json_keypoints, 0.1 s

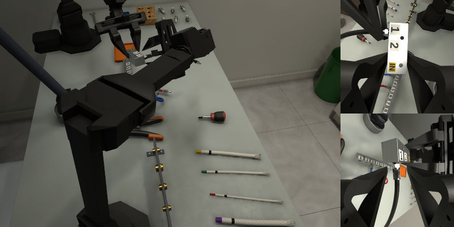R 276 -75 241, -51 67 -54, -6 60 80, 35. L 235 -38 234, 12 -70 -71, -98 -18 1, 30. Camera 151 -651 672, 20 62 -76, 95 -32 0
{"right": {"points": [336.5, -155.4, 306.5, 277.6, -91.3, 219.4, 274.0, -58.5, 263.3]}, "left": {"points": [221.6, 45.8, 319.2, 211.1, -42.2, 234.6, 259.8, -33.4, 233.9]}}

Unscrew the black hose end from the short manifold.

{"right": {"points": [331.1, -134.8, 332.6, 278.8, -98.2, 227.3, 272.4, -55.0, 259.5]}, "left": {"points": [221.6, 45.9, 319.2, 213.1, -41.7, 234.5, 257.9, -33.6, 233.8]}}
